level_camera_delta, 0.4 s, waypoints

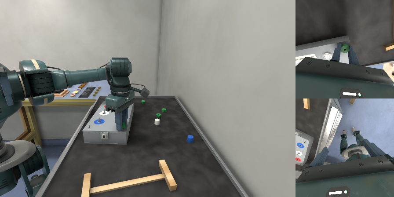R -386 157 313, 0 100 0, -71 0 -70, 110. L -85 298 485, 0 100 0, -43 0 -90, 23. Base. Camera 1457, 1 37 93, 100 -3 0

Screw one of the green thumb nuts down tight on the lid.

R500500500 L500500500501581500489 B500500500
